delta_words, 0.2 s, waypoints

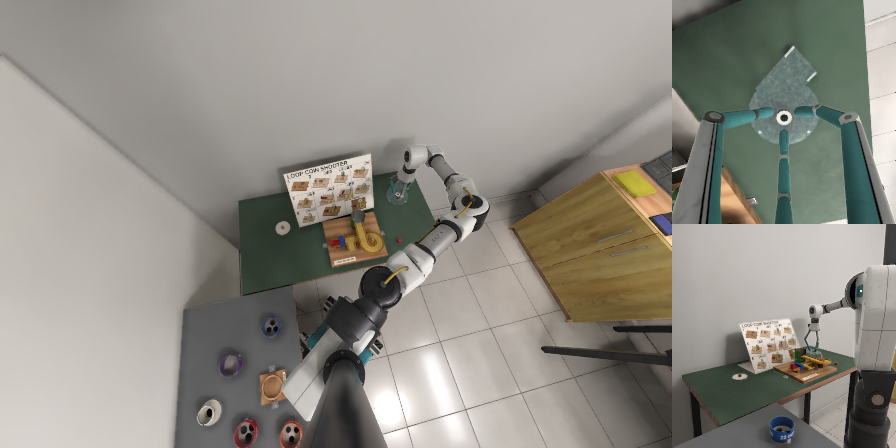R 330 1021 670, 0 100 0, 81 0 -58, 37, tips 0 -25 199, 21 12 199, -21 12 200. Base. Head -48 64. Camera 1049, 0 90 43, 100 0 0

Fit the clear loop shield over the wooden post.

R left 1 down 9 away 1 tipaway 0 close 1t500500500i500500500m500500500 B500500500 E501500
